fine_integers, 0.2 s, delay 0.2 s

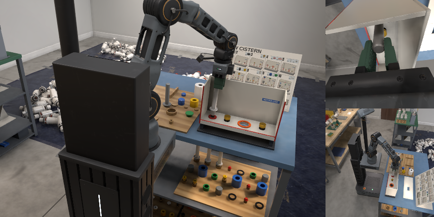R 387 -219 218, 0 0 -100, 100 -4 0, 18. Base. Camera -730 -365 701, 83 29 -48, 35 -94 3
38713,-21947,21809,22667,21700,-9,1849,0,0,0

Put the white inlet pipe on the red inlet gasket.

38944,-22005,20992,22675,21707,-145,945,1,-1,3
